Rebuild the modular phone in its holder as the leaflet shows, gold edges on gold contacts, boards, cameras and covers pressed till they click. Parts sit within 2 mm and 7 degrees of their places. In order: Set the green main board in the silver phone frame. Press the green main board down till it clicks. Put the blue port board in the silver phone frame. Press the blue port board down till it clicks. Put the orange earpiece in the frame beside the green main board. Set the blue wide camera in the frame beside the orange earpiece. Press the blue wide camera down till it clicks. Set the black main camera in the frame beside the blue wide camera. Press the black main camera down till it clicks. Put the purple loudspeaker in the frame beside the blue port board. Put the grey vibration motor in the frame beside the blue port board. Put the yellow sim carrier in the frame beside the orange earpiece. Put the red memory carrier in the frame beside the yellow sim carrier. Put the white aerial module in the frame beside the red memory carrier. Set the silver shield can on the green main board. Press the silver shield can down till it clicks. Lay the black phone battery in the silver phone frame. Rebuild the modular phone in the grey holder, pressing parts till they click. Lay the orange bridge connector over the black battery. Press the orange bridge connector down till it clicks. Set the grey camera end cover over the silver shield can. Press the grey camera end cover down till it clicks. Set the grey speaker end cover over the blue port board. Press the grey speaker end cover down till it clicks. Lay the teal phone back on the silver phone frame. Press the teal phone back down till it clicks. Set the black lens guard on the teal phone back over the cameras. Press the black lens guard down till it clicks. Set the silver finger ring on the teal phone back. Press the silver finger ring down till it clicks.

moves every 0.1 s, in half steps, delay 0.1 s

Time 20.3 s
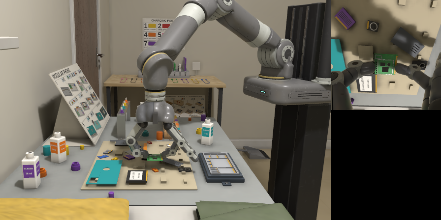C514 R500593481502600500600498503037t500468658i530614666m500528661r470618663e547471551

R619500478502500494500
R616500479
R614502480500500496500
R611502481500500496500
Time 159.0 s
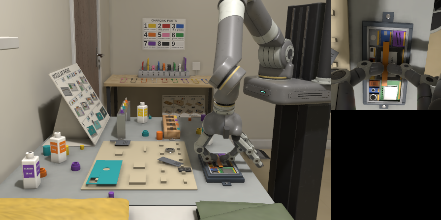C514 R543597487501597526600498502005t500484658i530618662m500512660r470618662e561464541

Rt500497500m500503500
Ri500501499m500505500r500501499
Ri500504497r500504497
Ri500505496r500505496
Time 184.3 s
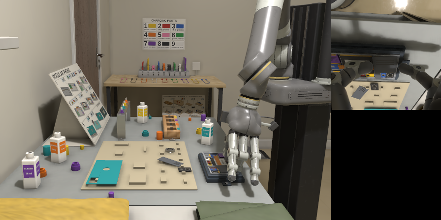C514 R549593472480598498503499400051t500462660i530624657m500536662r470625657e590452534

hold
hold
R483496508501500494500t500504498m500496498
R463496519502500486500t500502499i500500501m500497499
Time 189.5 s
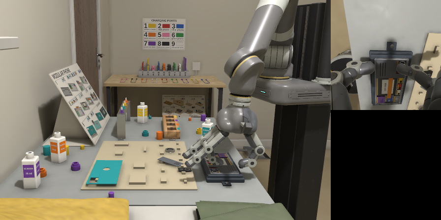C514 R548592466493600499400493497042t500466658i530622660m500532660r470624658e597457526

R500500500
hold
R497500501t500501500m500499500
R484498506
R468498514
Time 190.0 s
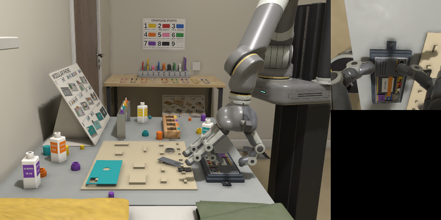C514 R548591466493600499400493497042t500466658i530622660m500532660r470624658e597457527

R454502519501500503500
R449508521
R460516517
R476520511499500502500
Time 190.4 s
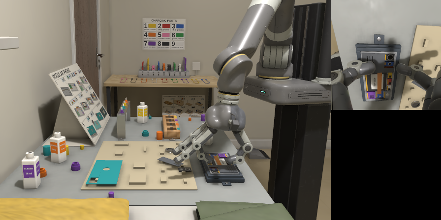C514 R539592470492600500400492497041t500467658i530622660m500531660r470624658e592458527

R489518504
R497516501
R499518502
R499522502
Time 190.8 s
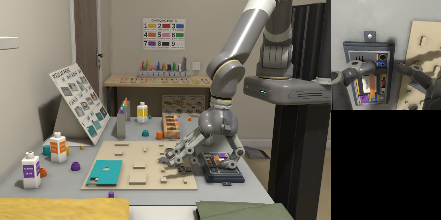C514 R535596471491600500400491497040t500467658i530622660m500531660r470624658e590460526

R499530502t500499501
R497534503
R495532502
R495526502t500497505
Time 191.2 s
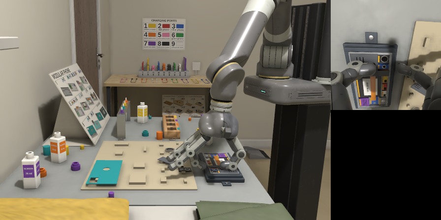C514 R536597471493600499400493497039t500469654i530622660m500531660r470624658e588461526

R495504502t500497506
R495484502t500497507
R498482504t500497507
R502488501t500499503
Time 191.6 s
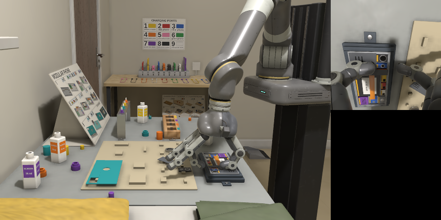C514 R535596472493600500400493497041t500466658i530622660m500531660r470624658e589460527

R500496500t500501499
Rt500502497
hold
hold
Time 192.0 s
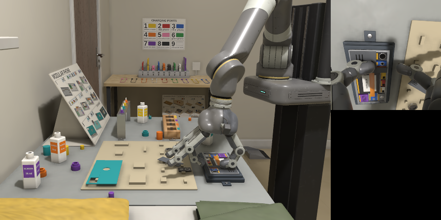C514 R535595472491600500400491497041t500466659i530622660m500531660r470624658e590459527

R500502500
R500506500
R500508500
R500510500
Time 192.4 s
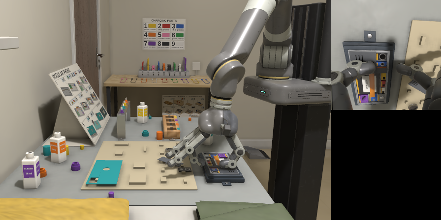C514 R535596472491600500400491497041t500467658i530622660m500531660r470624658e590460526

hold
hold
R494480504498494499500i500503497
R484458513498484499500t500502500i500502498m500496499r500499500
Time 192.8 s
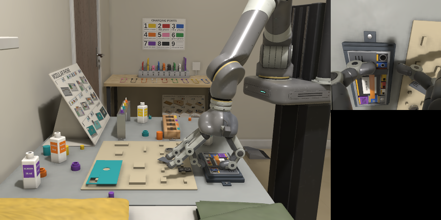C514 R535596472492600500400491497040t500467657i530622660m500531660r470624658e589460526

R461452529494462498500t500505498i500499501m500492497r500496503
R440458543491440496500t500508498i500495504m500488496r500493506
R427472551492432494500t500500501i500505496m500502501r500503497
R428488549492432492500r500508493
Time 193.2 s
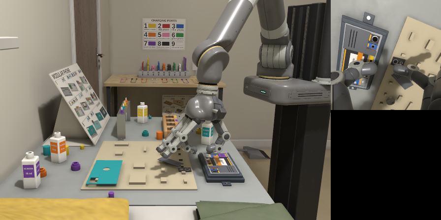C514 R526586479494600493407492464027t500472656i530618663m500522657r470616665e582453537

R432498547493434491500r500509492
R432508547493436491500r500508493
R434520546493438491500r500505496
R451530533495454491500
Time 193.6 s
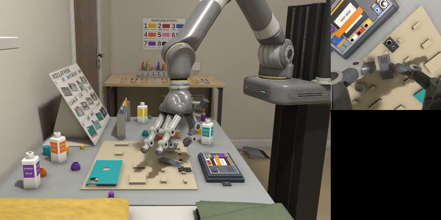C514 R511587489506599488436494424037t500469658i530625657m500529660r470623659e563454550

R472534518498474495500r500501499
R491522507498490499500
R497508501500498500500
hold
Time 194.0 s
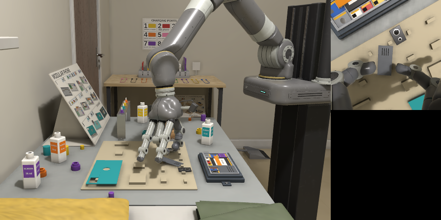C514 R506592493511599487451494413038t500468658i530625657m500529660r470625657e553461554

hold
R500514500
R500528500
R500532500
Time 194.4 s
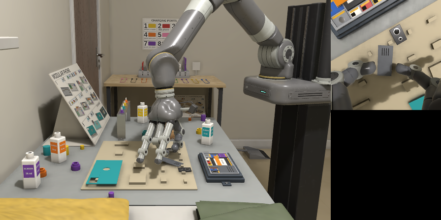C514 R506594493511599488450495413038t500468658i530625657m500529660r470625657e553462554

R500526500
R500516500499500502500
R500510500
R500506500
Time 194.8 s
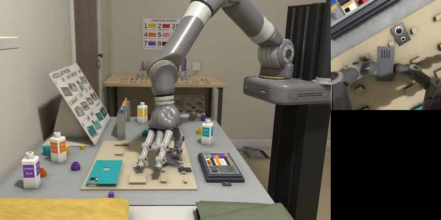C514 R506599493511599488450495413038t500468658i530625657m500529660r470625657e551465552

hold
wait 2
Rt500506499m500495500
hold
Rt500505500m500495500
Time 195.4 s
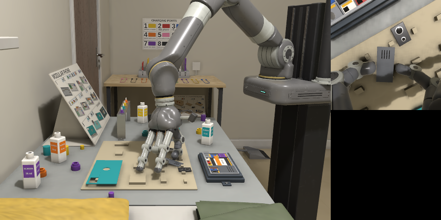C514 R506600493511599488450494413036t500469658i530625657m500529660r470625657e551465552

Rt500503500m500495500
Rt500499500m500499500
Rt500498499i500498502m500498499r500498502
Ri500495504m500499499r500497503
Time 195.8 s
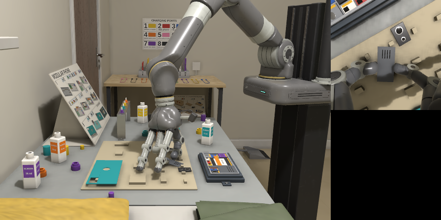C514 R506600493511599488450494413028t500473658i530625657m500524660r470625657e551465552

R502496501t500500499m500498499
R502490501t500501500r500497502
R500484500t500504501i500504496m500497501r500502498
R500478500t500502500i500503497m500499500r500502498
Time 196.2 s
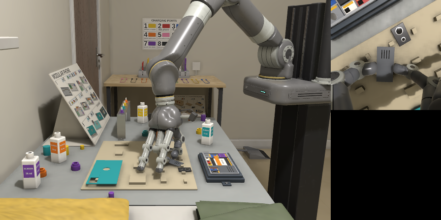C514 R506599493511599488450494413028t500472657i530620661m500523660r470621660e551464553

R500472500i500500501r500499500
R500474500i500497503r500496503
Ri500496504r500495504
Ri500496504m500498499
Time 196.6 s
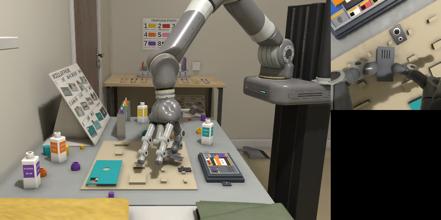C514 R506594493511599487450494413028t500473658i530622660m500524660r470620660e553462554

hold
Ri500500499r500498501
R509498504500496500500
R527496508499488497500
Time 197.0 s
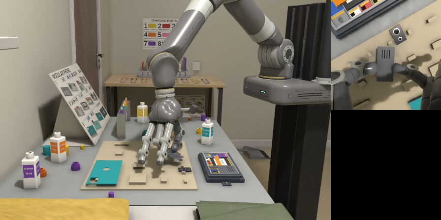C514 R506594493511599488450494413028t500473658i530617664m500524660r470617663e553462554

R553496514497476497500
R580498522498466495500
R596498524497460492500
R601498524497458492500
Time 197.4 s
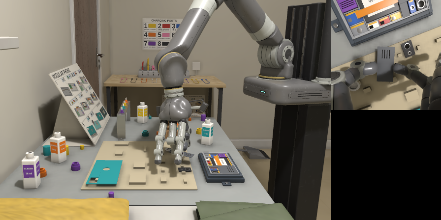C514 R517593495515598488466494406028t500473658i530614666m500524660r470616663e555457557

R594500526499460493500
R581500520500466491500
R557504514501476494500
R535510511502486496500e505498493
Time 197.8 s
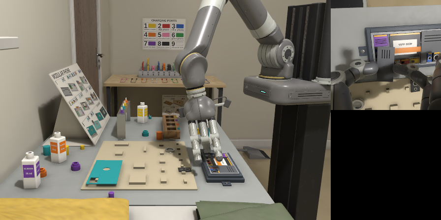C514 R538593500523597492494493400028t500473658i530614666m500524660r470616663e558452561

R518508504501492498500e503502493
R506504501e499502497
R502502501501500498500e498502499
Re500502500
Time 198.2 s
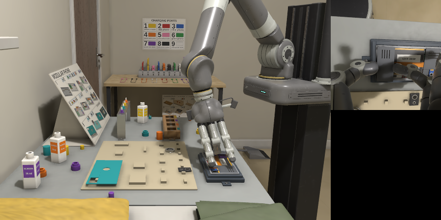C514 R543594502525597494502494400028t500473658i530614666m500524660r470616663e558452560

R500500500
hold
R499502502497500497500
R497506501496500489500
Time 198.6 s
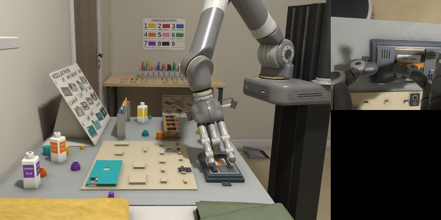C514 R543594502525597494501494400028t500473658i530614666m500524660r470616663e559452560

R497508501497500488500
R498506499496500489500
hold
R500500500499500497500
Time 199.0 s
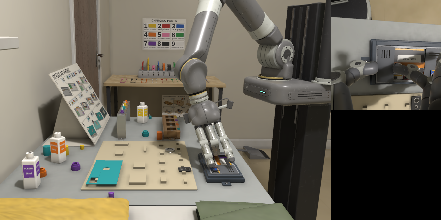C514 R542596501533594491501490400028t500473658i530614666m500524660r470616663e553456562

hold
hold
Ri500505496
Rt500501500i500502499m500499500
Rt500499500i500501500m500501500
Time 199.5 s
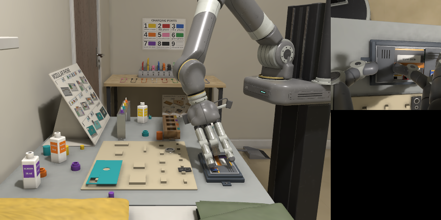C514 R542596501533594491501490400028t500473658i530615666m500524660r470616663e553456562

Rt500497500m500502500
Ri500499501m500503500
Rt500497500
hold
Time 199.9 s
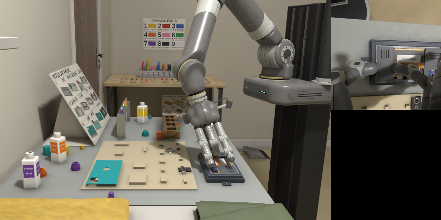C514 R542596501533594491501490400031t500471658i530615666m500526660r470616663e553456562

Rt500498500
hold
R500498500
R500494500t500501501i500505496m500501500r500504497
R500488500t500501500i500507494r500506496
R502484501t500501500i500508494
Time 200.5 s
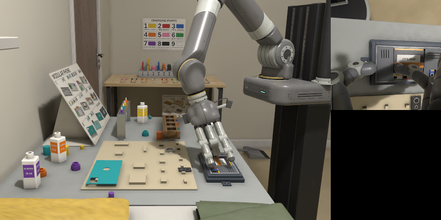C514 R542595501533594491501490400035t500469658i530615665m500527661r470617663e553455563

Ri500506495r500505497
Ri500504496
R499500502
hold
